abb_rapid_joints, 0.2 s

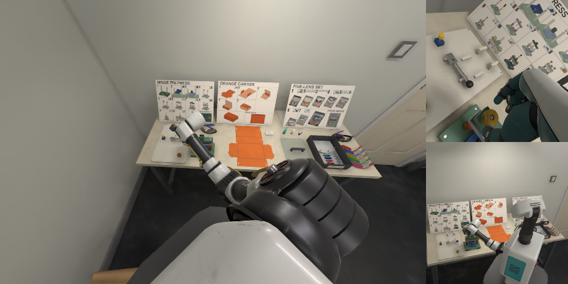R joints 19 9 90 -5 -75 22, 541 -325 149, 0 0 -100, 93 -38 0, 22, tips 15 21 124, 16 72 125, 6 44 74, -10 41 66, -21 39 59. Torso joints 454. Base. Head -41 51. Camera 48 -55 763, 47 -42 -78, -66 -75 0
MoveAbsJ [19.4,8.8,89.9,-4.9,-74.7,21.6], vmax, fine, tool0;
g_MoveTo 22.4;
Set_thumb [14.6,20.7,124.4];
Set_index [15.5,72.4,125.1];
Set_middle [5.8,43.9,74.2];
Set_ring [-9.9,40.7,65.6];
Set_little [-21.2,39.2,59.5];
Set_torso [453.7];
Set_base [0.0,0.0,0.0];
Set_head [-41.4,50.9];

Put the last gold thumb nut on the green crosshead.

MoveAbsJ [19.4,6.9,87.9,-1.3,-71.2,13.0], vmax, fine, tool0;
g_MoveTo 23.8;
Set_thumb [13.9,20.1,124.4];
Set_index [14.5,73.4,125.1];
Set_middle [5.7,43.9,74.3];
Set_ring [-9.9,39.7,66.1];
Set_little [-20.9,39.1,59.3];
Set_base [-0.1,0.1,0.0];
